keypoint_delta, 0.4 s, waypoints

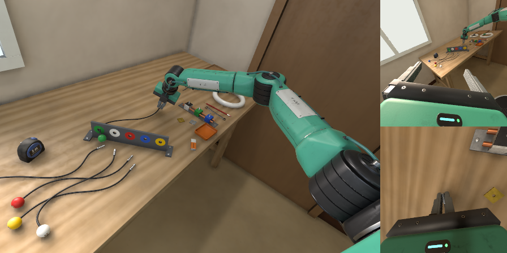R -24 603 858, -21 94 26, 94 27 -21, 8. L -25 303 -175, -31 17 94, 88 42 21, 110. Camera 642, 13 63 77, 98 -20 0

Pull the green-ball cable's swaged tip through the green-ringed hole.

R519509517514502504500498507 L500500500501500501501499501
